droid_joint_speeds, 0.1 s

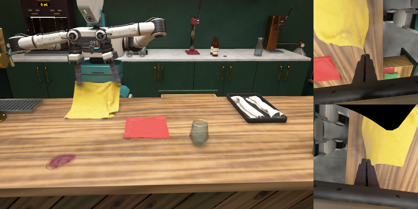R joints 95 24 -79 119 98 -99 3, 337 -51 1045, 5 0 -100, 100 6 5, 2. L joints 116 33 -99 126 110 -98 4, 321 165 1058, 3 28 -96, -100 -7 -5, 2. Torso joints 400. Base. Camera 1569 420 1463, -91 -2 -40, -3 100 1

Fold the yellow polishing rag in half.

[-0.11, -0.02, -0.07, 0.09, 0.05, 0.05, 0.10, 1.00, -0.13, 0.01, -0.02, 0.09, 0.09, 0.07, 0.06, 0.99, 0.007, 0.000, 0.000, 0.00]
